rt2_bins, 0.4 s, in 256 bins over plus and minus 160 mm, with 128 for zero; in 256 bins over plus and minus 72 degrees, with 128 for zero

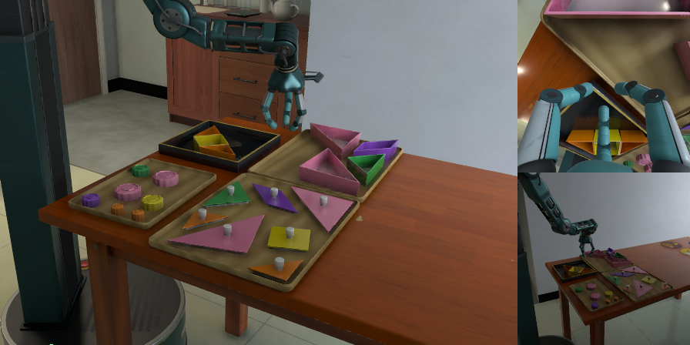R 537 4 72, 0 0 -100, -28 -96 0, 40, tips 0 -28 153, 24 14 153, -24 14 152. Base. Camera 365 -1365 530, 7 91 -40, 100 -6 4

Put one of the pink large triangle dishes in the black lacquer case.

0 128 128 128 128 128 128 186 128 128 128 128 128 128 128 128 128 141 128 128
